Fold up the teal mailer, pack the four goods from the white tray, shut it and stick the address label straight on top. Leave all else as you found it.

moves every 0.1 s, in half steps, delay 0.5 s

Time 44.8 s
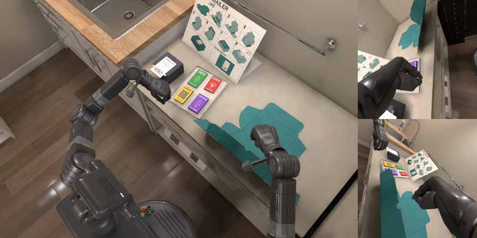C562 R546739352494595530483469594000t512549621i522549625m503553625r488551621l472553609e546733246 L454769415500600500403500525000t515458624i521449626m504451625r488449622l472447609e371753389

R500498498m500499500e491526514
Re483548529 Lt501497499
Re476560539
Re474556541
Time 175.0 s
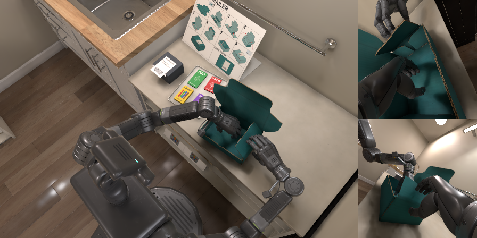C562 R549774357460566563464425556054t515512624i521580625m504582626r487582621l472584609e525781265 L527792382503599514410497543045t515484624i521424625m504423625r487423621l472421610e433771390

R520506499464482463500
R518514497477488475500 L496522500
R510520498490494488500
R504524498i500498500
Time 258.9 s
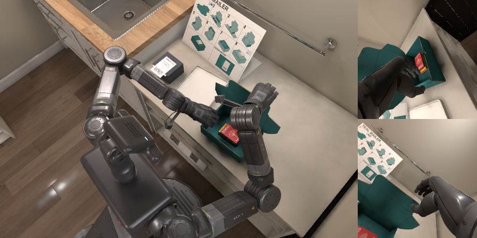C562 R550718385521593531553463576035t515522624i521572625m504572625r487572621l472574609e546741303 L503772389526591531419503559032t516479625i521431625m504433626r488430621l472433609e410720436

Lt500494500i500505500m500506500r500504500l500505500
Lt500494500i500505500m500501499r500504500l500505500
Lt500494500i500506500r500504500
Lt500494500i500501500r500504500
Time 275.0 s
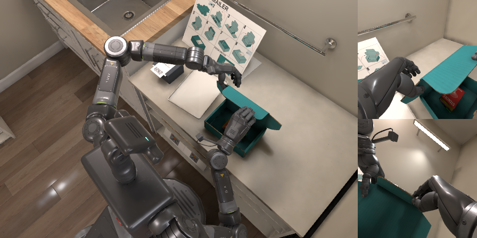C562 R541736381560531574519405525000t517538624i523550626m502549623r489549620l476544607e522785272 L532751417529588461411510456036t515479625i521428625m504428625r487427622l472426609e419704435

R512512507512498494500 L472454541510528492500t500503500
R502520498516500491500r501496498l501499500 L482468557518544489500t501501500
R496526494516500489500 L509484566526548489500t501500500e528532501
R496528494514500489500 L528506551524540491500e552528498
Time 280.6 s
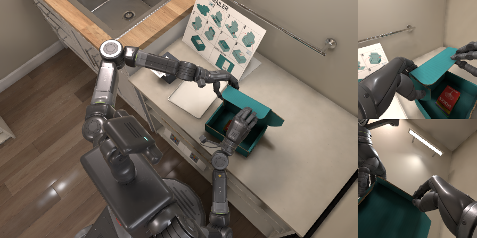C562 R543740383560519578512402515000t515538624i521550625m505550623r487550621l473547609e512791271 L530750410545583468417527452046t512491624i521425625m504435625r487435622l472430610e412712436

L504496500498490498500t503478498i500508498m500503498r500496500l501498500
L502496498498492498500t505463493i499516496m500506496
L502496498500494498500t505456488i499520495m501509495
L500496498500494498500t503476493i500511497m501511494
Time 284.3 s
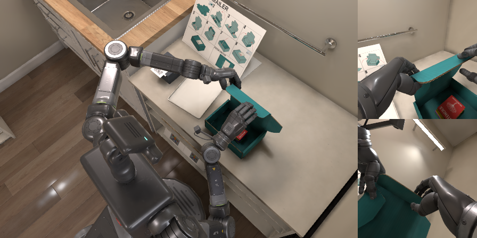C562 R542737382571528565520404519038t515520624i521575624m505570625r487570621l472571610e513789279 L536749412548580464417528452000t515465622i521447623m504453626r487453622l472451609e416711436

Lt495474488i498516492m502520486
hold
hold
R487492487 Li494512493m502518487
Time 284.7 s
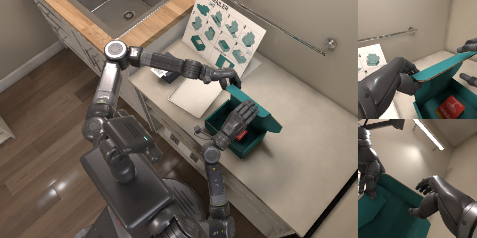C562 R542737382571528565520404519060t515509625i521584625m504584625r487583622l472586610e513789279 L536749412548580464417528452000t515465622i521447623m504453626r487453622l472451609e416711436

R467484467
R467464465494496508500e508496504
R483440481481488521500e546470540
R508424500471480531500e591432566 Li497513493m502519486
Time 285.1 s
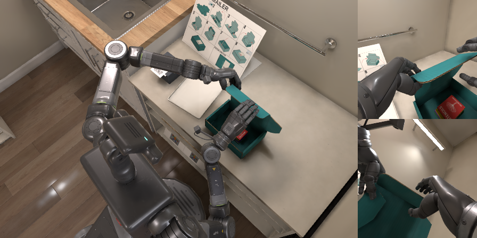C562 R542737382571528565520404519060t515509625i521584625m504585625r488585622l473587609e513789279 L536749412548580464417527452000t516466623i526449623m504454625r487453622l472451609e416712436

R536432504465474535500e610410553
R568446499464472538500e611402527
R592468494464466540500e592414502
R604486494464462542500e581420483
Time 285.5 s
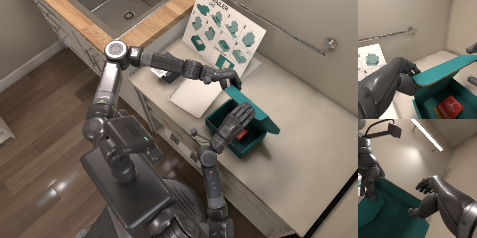C562 R538733377569532565523405521060t515509625i521584625m504585625r488585622l473587609e515788280 L536749411547580464417527452000t514466623i523449622m504453625r487453622l472451609e417712436

R608506495464456542500e571424467
R610520497466452541500e561426467
R606534500466450539500e547432482 Lt495471487i493513493m502518487
R600546502467448535500
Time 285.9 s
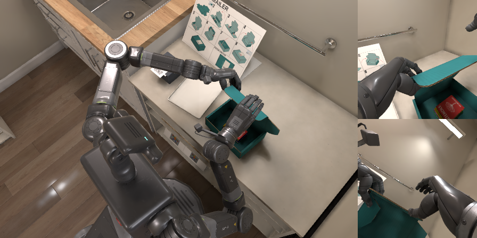C562 R543724378551556565537417543060t515509625i521584625m504585625r488585622l473587609e530775287 L536749412547580464417527451000t515467623i527450622m504454625r487453622l472451609e416712436

R588548504469452529500 L500502500
R574548505473456525500 L498506500t497472488m502520486
R558544508477460521500
R536546508483470515500 L496510500
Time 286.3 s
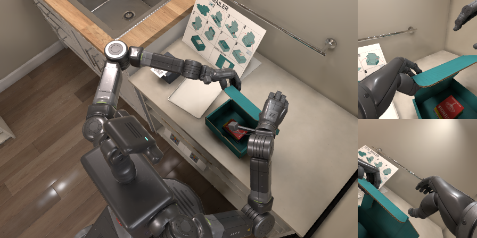C562 R562725378515581557539442572060t515509625i521584625m504585625r488585622l473587609e544760283 L536749411547580464417527451000t515467623i527450622m504454625r487453622l472451609e416712436

R508546512 L498512500500500502500
R491548512 L498514500
R485546513 L498516500
R488534508
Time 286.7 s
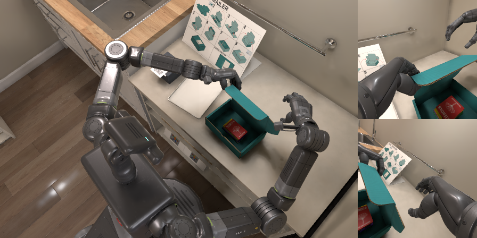C562 R578734378481591538522466591060t515509625i521584625m504585625r488585622l473587609e550747286 L536749411548580464417528452000t514466623i521449622m504453625r487453622l472451609e416712436

R494518504
hold
hold
hold
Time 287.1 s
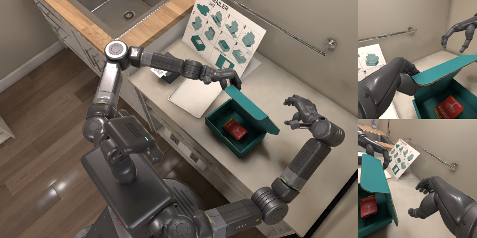C562 R581743379471591528511474596060t515509625i521584625m504585625r488585622l473587609e550743292 L536749411547580464417528452000t514466623i521449622m504453625r487453622l472451609e416712436

R483502485502504498500
R469504469504508496500
R458508458506510494500
R454508460506508496500
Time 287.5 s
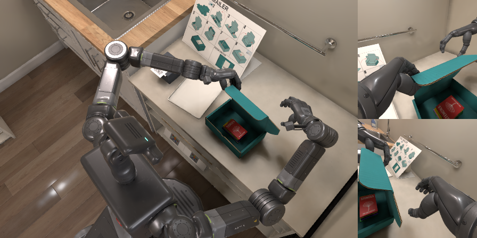C562 R579747381471592528512474596060t515509625i521584625m504585625r488585622l473587609e549746292 L536749411548580464417528452000t514466623i521449622m504453625r487453622l472451609e416712436

R453514474502504498500
R455516486500502500500 L500516502
R468512495
Rt502498500
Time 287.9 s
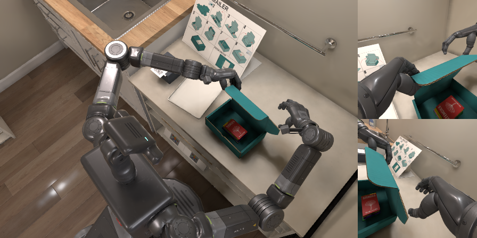C562 R576748377474592530514473595060t515509625i521584625m504585625r488585622l473587609e549750288 L536749411548580464417528452000t514466623i521449622m504453625r487453622l472451609e416712436

Rt503498500 Lm502521485r502506497
hold
Rt504497500
R504500504498502502500 L502516502498498504500
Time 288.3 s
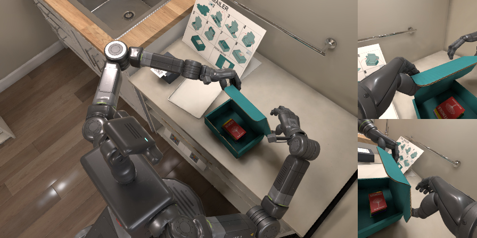C562 R567751373477592533517471594059t513510624i521584625m504585625r488585622l473587609e546759279 L536749411548580464417528452000t514466623i521449622m504453625r487453622l472451609e416712436

R514498509496504506500t504497500 L506516504496498508500e514488497
R523496515494506508500t504498500 L510516508494498510500
R529496517494506508500 L512516507495500512500
R529494513492506508500t504499500 L510516508495500512500
R530494509492506510500t503500500 L510516508493500512500
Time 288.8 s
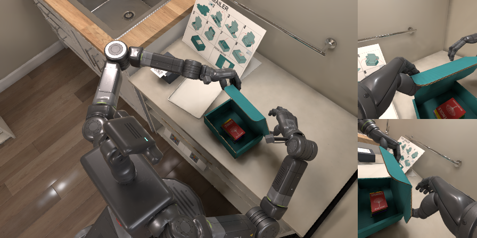C562 R567751373476592533517471594059t513510624i521584625m504585625r488585622l473587609e546759279 L536749411547580464417528452000t514466623i521450622m504453625r488454622l472451609e416712436

R530492501492506510500 L510516508493498512500
R530492495494506510500t500501500 L510516508495498512500
R522492491494506506500t498501500 L506514506496498510500
Rt497501500 L502514502
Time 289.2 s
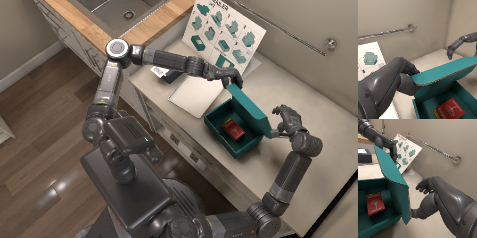C562 R571751375473591530521475595062t516508624i521584625m504585625r488585622l473587609e547756282 L538749413543581461415522451000t514466623i521450622m504453625r488454622l472451609e419708435

hold
L498514498500500504500
hold
hold
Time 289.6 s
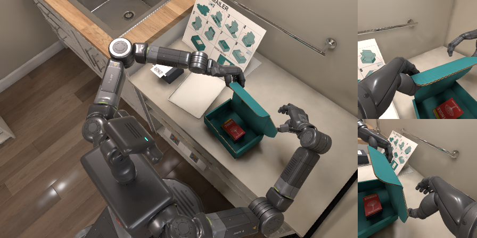C562 R577750375467591527526481595061t518508624i521584625m504585625r488585622l473587609e549752286 L540749414538582457414514450000t514466623i521450622m504453625r488454622l472451609e422707434

hold
R488498491500500502500
R473498485
R463500484
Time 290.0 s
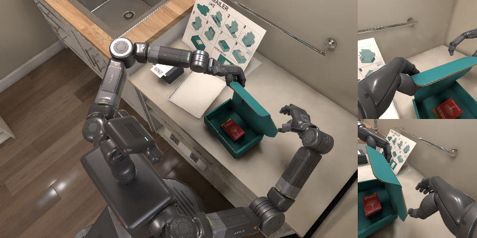C562 R577750375467591526527483595060t515509624i521584625m504585625r488585622l473587609e549751286 L540749414536582456414512451000t514466623i521450622m504453625r488454622l472451609e423707434

R461504488
R462506494
R462508498
R462504504
R462500510t503498500
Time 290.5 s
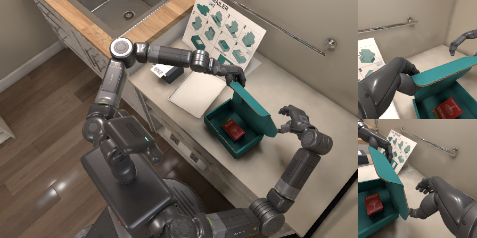C562 R575749373467591526528483595060t515509624i521584625m504585625r488585622l473587609e549752284 L540749414536582456414512451000t514466623i521450622m504453625r488454622l472451609e423706434

R461494516
R463492518t504499501
R475492513t505499501
Rt505500501
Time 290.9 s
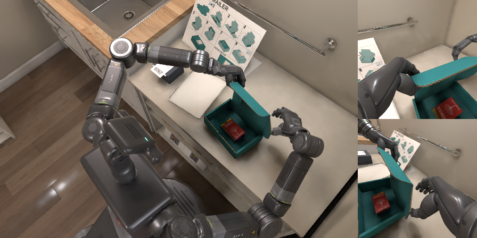C562 R568751372467591526528483595059t513510624i521584625m504585625r488585622l473587609e547756281 L540749414536582456414512451000t514467623i521450622m504453625r488454622l472451609e423706434

Rt504501500
Rt502508500i500496500m500498500
Rt502516499i500492500m500496500
R498498502500504502500t503528496i500486499m500493499r500494500l500494500
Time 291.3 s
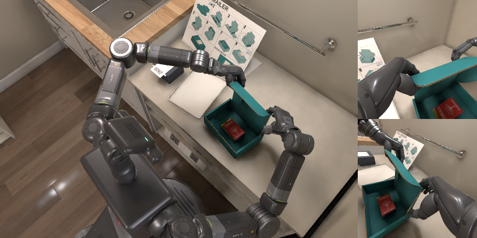C562 R562750374467591526527483595061t513508624i521584625m504585625r488585622l473587609e546757282 L540749414536582456414512451000t514466623i521450622m504453625r488454622l472451609e423706434

R496500506502510506500t504538491i500480497m500491498
R494500508504514510500i500481496m500493498
R494502508506516512500t504526490i499473493m500486498r500496500l500497500
R492500510507516514500t503518493i500472493m500487499r500491500l500492500
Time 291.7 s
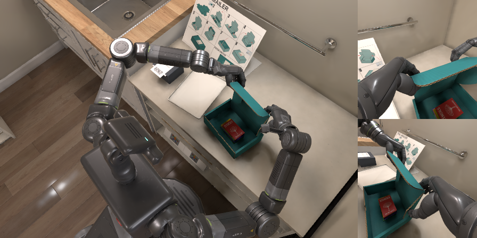C562 R560750375467591526527483595062t514507625i521584626m504584625r488585622l473587609e546758283 L540749414536582456414512451000t514466623i521450622m504453625r488454622l472451609e423706434

R492500510505516514500t502516494i500473493m500489499r500487500l500487500
R494500508504516510500t501517493i500477493m500492499r500487500l500487500
R496498506504516506500t501519492i499480493m500493499r500490500l500490500
R496498506504516504500t501521491i499480493r500493500l500494500
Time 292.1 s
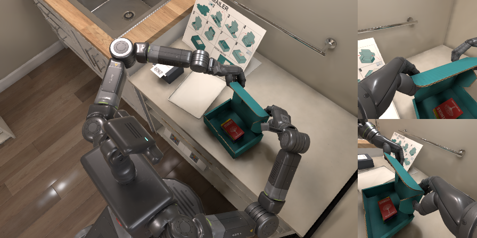C562 R560750376465589529533483593024t515536621i521575625m504575623r488579622l473581609e545759283 L540749414536582456414512451000t514467623i521450622m504453625r488454622l472451609e423706434

R494498506502516504500t502521490i499479492m501496499r500495500l500495500
R494500508502516504500t503521490i500477491m501496500r500496500l500496500 Li499512494m502521484
R494500508502516504500t504522489i501476490m500495499r500497500l500497500
R496500508502514504500t504523489r500497500l500497500
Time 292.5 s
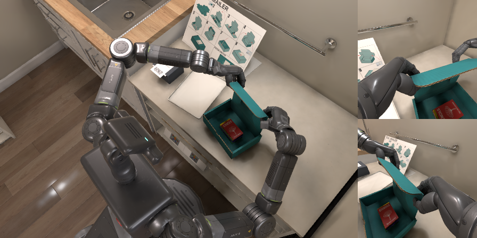C562 R559750378462585537546482587004t516541620i521562624m504559622r488565622l473566609e543762282 L540749414536582456414512451000t513467623i521450622m504453625r488454622l472451609e423706434

R496500508502512502500t504524489i501476490m500494498
R496500508500510502500
R496500508500508502500t505525488m501493497r500498500l500498500
R494500510502508502500
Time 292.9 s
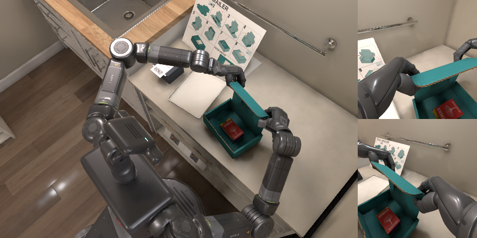C562 R560750379464583542555482582001t514542620i519561624m505555622r488558622l473560609e542764282 L540749414536582456414512451000t513467623i520450622m504453625r488454622l472451609e423706434

R492500510502508502500
R492498510502506502500
R490498508502504500500
R488500508502504500500t502525488i497478490m500492496
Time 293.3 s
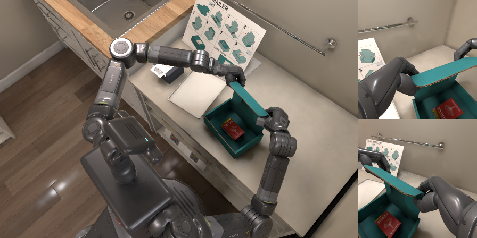C562 R561749380467582546563483575000t515542621i522559625m504554622r488555622l473557609e541765282 L540749414536583457414512450000t513467623i519450622m504453625r488454622l472451609e423706434

R488500506502504500500
R488500506
Rt506524488i504478490m501490494
hold
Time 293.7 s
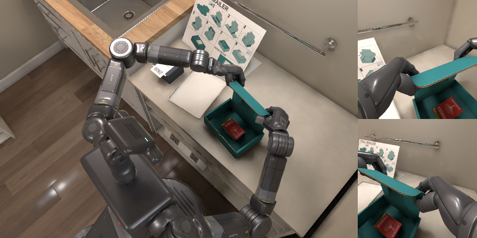C562 R561749380469582549568483572000t515542621i523559625m505554623r488554622l473556609e541765282 L540749414536583457414512450000t513467623i519450622m504453625r488454622l472451609e423706434

hold
hold
R496502504500492500500t503518492i500483493m501492496 L496514500502508498500t497478492i501509496m501514491r500503498
R500502500500486498500t501506498i500494498m500497499 L494512502502516498500t499492498i500503499m501506497r500501499
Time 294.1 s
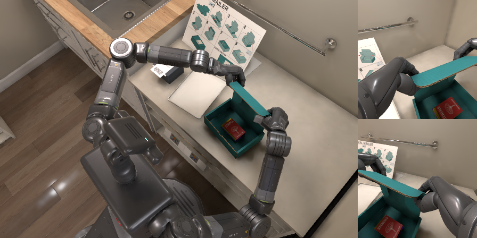C562 R561749381471581550570483569000t512543621i516558624m504556623r488554622l473556609e540766283 L540749414536582457414512450000t513467623i519450622m504453625r488455621l472451609e423706434

R504502498500484498500t500499500i500501500m500501500r500501500l500501500 L490512506504520496500t500501500i499500500m500499500r500499500
R506500496500484498500r500502500l500502500 L490510508504522498500t499501500i499499500r500498501l500498500
R508500492500484496500t499499500i500501500m500502500r500503500l500503500 L488504510504522496500t499501500i500498500m500498500r500497501l500497500
R510500490500484496500t499499500i500502500m500502500r500503500l500503500 L488494508504522494500t499501499i500498499m500498499r500497500l500497500
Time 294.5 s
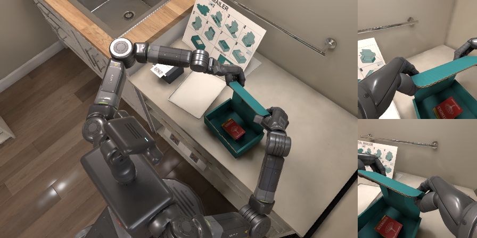C562 R561749381471581550570483569000t513542621i520558625m504555623r488554622l473556609e540766283 L540749414536583457414512450000t513467623i519450622m504453625r488455621l472451609e423706434

R511500488500486496500t499494500i500505499m500506500r500507500l500507500 L488494508506522494500t499504499i500495500m500493499r500492500l499495500
R511496488500486498500t500485501i501511499m500513501r500515500l499513500 L488492510506522496500t500510500i500485501m499478501r500486500l500484500
R515488479498484498500t501476501i502518499m500517502r500518500l498517500 L483484517504520498500t501516500i501476501m500480500r500477501l499478501e498512500
R521480469498484496500t502475501i501518500m500518501r500520500l499518500 L477478527502516500500t501513501i501481502m500482500r500482500l501479500e494504500
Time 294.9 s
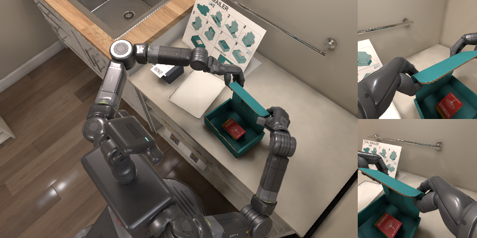C562 R562749380467582547563482575004t514540622i519561625m504557623r488555622l473557609e542765282 L539751415533583454409514461004t514469623i519448623m505452626r488454621l473450609e422710435

R526472461498484496500t501480501i501516501m500519501r500514500l500517500 L473470535504514500500t501505501i501493501l500488500
R526468459498486496500t501484501i500515501m500519501r500516500l501515498 L471466535504514500500t501498501i501501501r499492500l501495500
R524442457t500486500i500512500m500517500r500517499l501513496 L467442533t501496500
R520422455i500508500r500514499l500510496 L463424532t500497500
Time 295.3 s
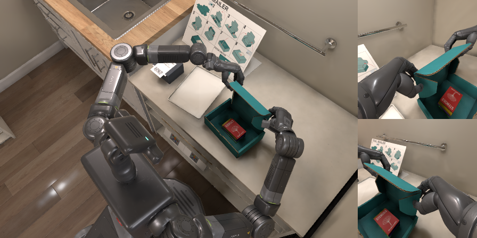C562 R564749378464583543554481582026t513528623i520571625m504567624r487567622l472569609e543762281 L536750418527583452404518477028t514478623i519435624m504436626r488442622l472438609e421716435

R511434468t500495500i500504500 L473434521
Rr500502500l500503499
hold
R500500500
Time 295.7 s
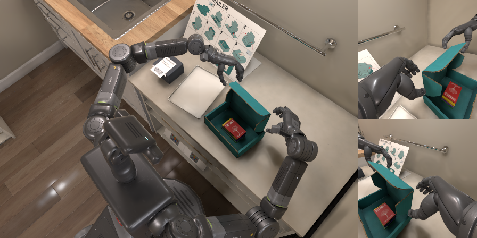C562 R568745372462584538546481587071t515504624i521591626m504589626r487586622l472589609e546758279 L532745423524584451403519486048t515486624i520423625m504424625r488426622l472421609e420716435

L500498498
R485492513492504496500t500495499i500506499m500506500r500506500l500505497
R460484540478510491500t500494498m500507500l500506497
R434476561465518485500t500495499i500505499r500506500
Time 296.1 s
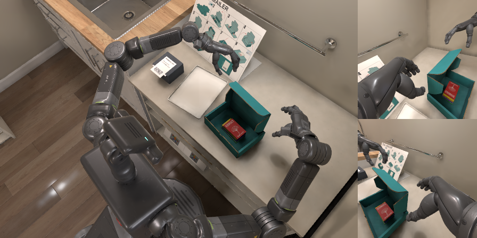C562 R571735366462584538545481587090t515494624i521599626m504599625r487600621l472599605e550752277 L527735428523584451403519487045t515483624i521424626m504423625r487422622l473421610e417713436

R419470567457524484500
R415474568453528482500r500501500
R419484569453528482500
R427504575453530482500e476406605
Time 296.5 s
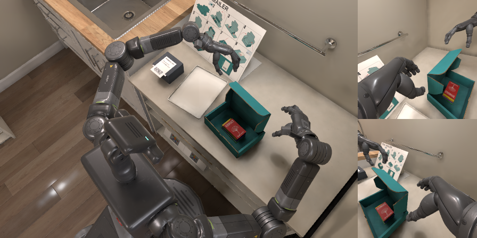C562 R570735367462585537546483587094t515493624i521601625m504601625r487601621l473599605e550752278 L527735428523584451403519487045t515483624i521424626m504423625r487422622l473421610e417713436

R437522583451530482500e466394600
R459542566461526484500e471410569
R479558535480514491500e487452529
R488558501e509488486
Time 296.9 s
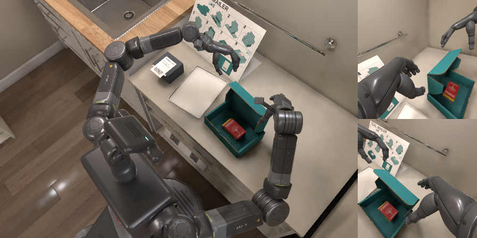C562 R557731378474595517557500582096t515488623i521605625m504606625r487607621l472604603e551739293 L527735428523584451403519487045t515483624i521424626m504423625r487422622l473421610e417713436

R479536477e519494471
R467512467502500500500e515492477
R459504468e511498482
R457508468
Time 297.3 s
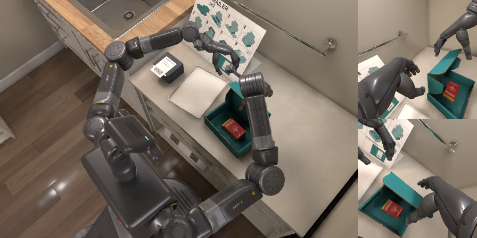C562 R546734393486599491572517567096t515488623i521605625m504606625r487607621l472604603e545721312 L527735428523584451403519487045t515483624i521424626m504423625r487422622l473421610e417713436

R452514464
R461516466e507506486
R477510479e506498490
R492502490
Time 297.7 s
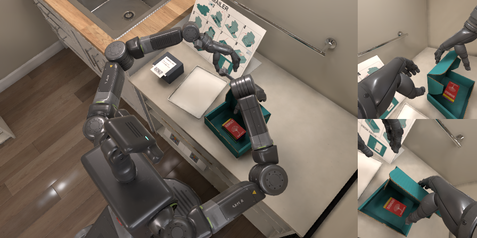C562 R542743391487599489574517565096t515488623i521605625m504606625r487607621l472604603e548719308 L527735428523584451403519487045t515483624i521424626m504423625r487422622l473421610e417713436

Ri501501500
hold
L496502494
L477526479500488504500e466494503
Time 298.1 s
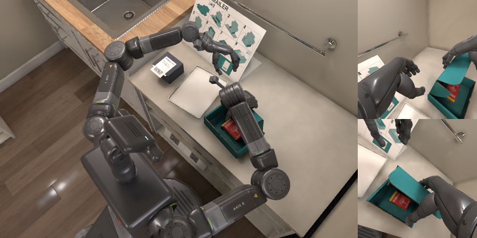C562 R534745385488599489574517565096t515488623i521605624m504606625r487607621l472604603e549721305 L527735428523584451403519487045t515483624i521424626m504423625r487422622l473421610e417713436

L456552464498474510500
L444572452497464512500
L446576450497462512500
Ri499499500 L450580446495462514500
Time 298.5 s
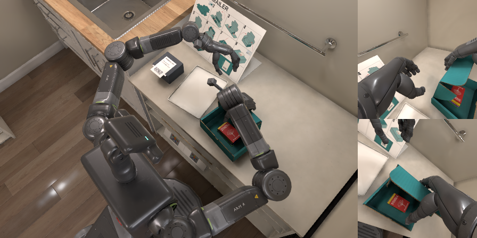C562 R533746384487599489574517565096t515488623i521606624m504606625r487607621l472604603e550720304 L527735428523584451403519487045t515483624i521424626m504423625r487422622l473421610e417713436

R502498498 L456578442495462514500
L457576436493464514500
L459572430493464512500
L459568426491464512500
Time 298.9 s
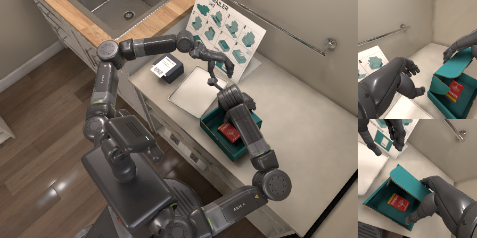C562 R533746384487599489574517565096t515488623i522607624m504606625r487607621l472604603e550720304 L521743423525585454405514474045t515483624i521424626m504423625r487422622l473421610e407712436

L463564427493466512500
L478552451494476508500
L491546476
L500536496e510514500
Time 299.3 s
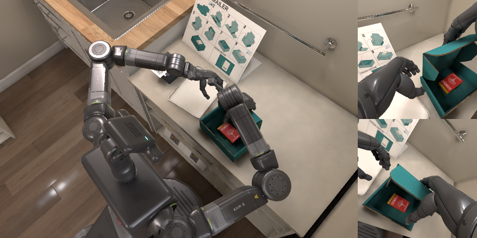C562 R533746384487599488574517565096t515488623i521606624m504606625r487607621l472604603e550720304 L512759413528586458413505451045t515483624i521424626m504423625r487422622l473421610e399711436

Ri501499500 L500528498e506510500
L498514498i500499500e502502500
L498514498
Ri500499501
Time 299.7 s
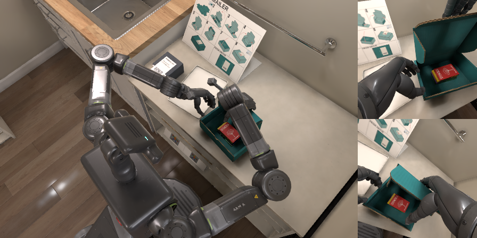C562 R533745384487599489574517565096t515488623i521606624m504606625r487607621l472604603e550720304 L505771401531586460425496434045t515483624i521424626m504423625r487422622l473421610e400717436

Ri500498501
Ri500499500
Lt498499500i499498500
Ri499500500 Lt497499501
